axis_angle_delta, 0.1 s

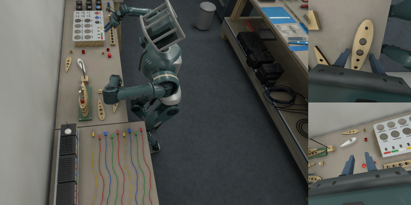R 362 -441 281, 67 0 -75, 0 -100 0, 32. L 323 26 22, -1 0 -100, -98 21 1, 60. Base. Camera 346 1002 1357, -18 -55 -81, -98 16 11

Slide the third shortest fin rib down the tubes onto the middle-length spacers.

right position: 0.0 0.0 0.0
left position: 0.0 0.0 -0.8; rotation: -0.44 -0.27 -0.86 0.2
base: 0.0 0.0 0.0
